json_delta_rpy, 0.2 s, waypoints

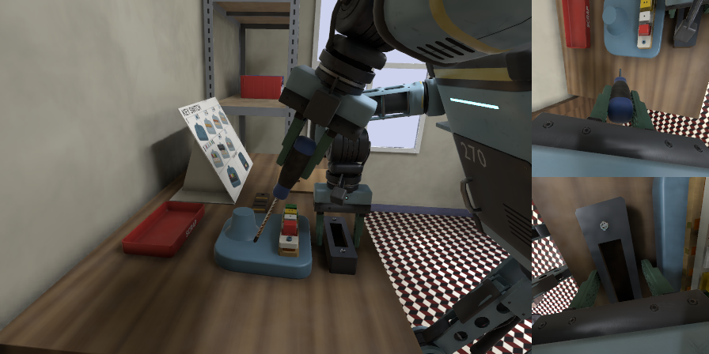R 384 16 25, -1 -1 -100, 100 1 -1, 66. L 483 199 241, 38 -18 -91, -89 20 -41, 29. Base. Camera 487 644 364, 8 -95 -31, -100 -9 2

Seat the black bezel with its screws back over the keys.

{"right": {"position": {"x": 0.0, "y": 0.0, "z": 1.0}, "rotation": {"roll": 0.1, "pitch": 0.0, "yaw": 0.0}, "grip": 0.24}, "left": {"position": {"x": -0.1, "y": 0.0, "z": 0.2}, "grip": 0.00}, "base": {"forward": 0.1, "left": 0.1, "turn_left": 0.0}}
